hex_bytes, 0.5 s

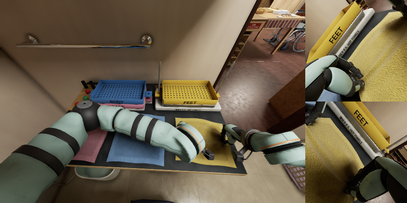R 283 455 189, 0 100 0, -6 0 100, 0, tips 14 28 104, 18 38 104, 5 40 105. L 110 456 201, 0 100 0, -21 0 -98, 1, tips 16 -38 102, 21 -50 105, 3 -53 104. Base. Head 3 32. Camera 470, -1 75 66, 100 2 0

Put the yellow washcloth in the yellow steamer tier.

8078076B9800800800FFF8008008008008008008008008008027F16C3800800800FFF800800800800800800800800800800800800800800
